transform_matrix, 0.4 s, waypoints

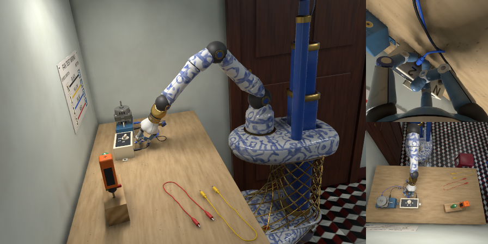R 668 -14 28, 53 -22 -82, -2 96 -27, 19, tips 0 -30 142, -18 -10 95, -2 -1 142. Base. Camera 600 1304 664, -11 -92 -39, -98 16 -10
matrix: -0.848 -0.022 0.530 0.668 -0.162 0.962 -0.219 -0.014 -0.505 -0.272 -0.819 0.028; gripper: 0.019; thumb: 0.000 -0.030 0.142; index: -0.018 -0.010 0.095; middle: -0.002 -0.001 0.142
base: 0.000 0.000 0.000

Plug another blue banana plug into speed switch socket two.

matrix: -0.845 -0.002 0.536 0.662 -0.149 0.961 -0.232 -0.017 -0.514 -0.275 -0.812 0.026; gripper: 0.020; index: -0.018 -0.010 0.096; middle: 0.005 0.001 0.136
